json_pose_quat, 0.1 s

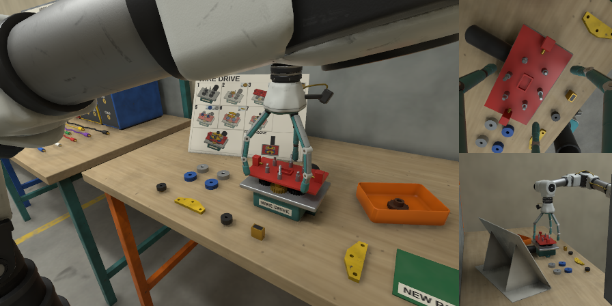R 462 -412 924, 0 0 -100, -100 3 0, 147, tips 0 -84 200, 67 39 200, -67 39 200. Base. Camera -4 -593 1205, 74 52 -42, 55 -83 -5
{"arm": {"position": [0.462, -0.412, 0.924], "rotation": [0.001, 0.695, -0.719, 0.000], "gripper": 0.147, "thumb": [0.000, -0.084, 0.200], "index": [0.067, 0.039, 0.200], "middle": [-0.067, 0.039, 0.200]}, "base": [0.000, 0.000, 0.000]}

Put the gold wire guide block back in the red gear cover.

{"arm": {"position": [0.456, -0.412, 0.949], "rotation": [0.001, 0.656, -0.755, -0.001], "gripper": 0.131, "thumb": [0.000, -0.076, 0.200], "index": [0.058, 0.034, 0.200], "middle": [-0.058, 0.033, 0.200]}}
